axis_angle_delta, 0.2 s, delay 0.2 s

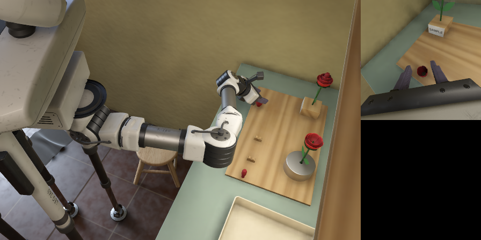R 799 369 68, 69 33 -64, 42 -91 -1, 49. Base. Camera 527 -522 998, -4 62 -78, 100 7 0

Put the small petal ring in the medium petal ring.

position: -0.1 -0.1 -1.5
base: 0.0 0.0 0.0
